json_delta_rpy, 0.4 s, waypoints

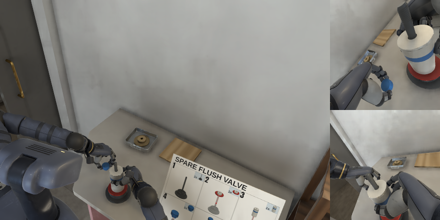R 414 84 114, -20 83 -53, 97 24 0, 32, tips 20 14 124, 15 79 126, 6 45 63, -10 43 56, -22 41 51. L 456 200 64, 0 0 -100, -92 39 0, 26, tips 15 -27 123, 23 -68 125, 6 -68 125, -10 -40 59, -21 -39 53. Base. Camera -128 -455 1078, 67 41 -63, 55 -84 4

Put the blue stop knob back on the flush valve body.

{"right": {"position": {"x": -0.1, "y": 0.1, "z": 0.3}, "rotation": {"roll": -0.2, "pitch": 0.0, "yaw": 0.4}, "grip": 0.17, "thumb": {"thumb_x": 0.5, "thumb_y": 19.8, "thumb_z": -3.0}, "index": {"index_x": 2.0, "index_y": -19.7, "index_z": -3.3}, "middle": {"middle_x": 0.0, "middle_y": 0.1, "middle_z": 0.0}, "ring": {"ring_x": -0.1, "ring_y": 0.3, "ring_z": -0.2}, "little": {"little_x": 0.4, "little_y": 0.0, "little_z": 0.0}}, "left": {"position": {"x": -5.2, "y": -24.7, "z": 79.4}, "rotation": {"roll": 0.7, "pitch": 1.0, "yaw": 15.1}, "grip": 0.12, "thumb": {"thumb_x": 1.1, "thumb_y": -13.7, "thumb_z": -3.8}, "index": {"index_x": -1.1, "index_y": 7.9, "index_z": -1.9}, "middle": {"middle_x": -0.1, "middle_y": 6.8, "middle_z": -2.1}, "ring": {"ring_x": -0.1, "ring_y": -1.1, "ring_z": -1.1}, "little": {"little_x": 0.1, "little_y": -1.0, "little_z": -1.2}}, "base": {"forward": -0.1, "left": -0.1, "turn_left": 0.0}}
